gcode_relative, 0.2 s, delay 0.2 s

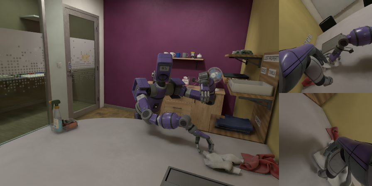R 712 22 30, 39 -3 -92, 38 91 14, 46, tips 15 16 125, 21 77 125, 4 77 125, -13 78 122. L 498 151 292, 15 -9 -98, -83 52 -18, 46, tips 15 -16 124, 21 -78 125, 4 -77 126, -13 -78 121. Base. Camera 1467 -747 617, -91 36 -22, 36 93 4

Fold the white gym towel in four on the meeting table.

T1 G91 G1 X0.1 Y0.3 Z-4.1 A0.0 B0.0 C0.0 S46.0
T2 G91 G1 X0.0 Y0.0 Z0.0 A0.0 B0.0 C0.0 S46.5
